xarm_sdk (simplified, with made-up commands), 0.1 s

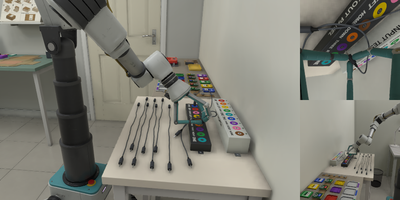R 641 -103 46, 67 -4 -74, 70 36 62, 10, tips 0 -11 166, 11 6 167, -10 5 166. Base. Camera 611 -817 426, -24 90 -38, 97 25 0
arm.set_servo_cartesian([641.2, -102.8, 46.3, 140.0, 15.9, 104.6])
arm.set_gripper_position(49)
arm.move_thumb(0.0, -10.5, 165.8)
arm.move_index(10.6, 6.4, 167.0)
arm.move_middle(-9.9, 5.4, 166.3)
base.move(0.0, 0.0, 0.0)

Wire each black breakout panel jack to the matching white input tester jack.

arm.set_servo_cartesian([625.6, -89.6, 61.7, 143.8, 14.9, 101.7])
arm.set_gripper_position(0)
arm.move_thumb(0.0, -5.9, 163.5)
arm.move_index(2.0, 1.9, 162.3)
arm.move_middle(-3.3, 2.7, 163.4)
base.move(0.0, -0.1, 0.0)
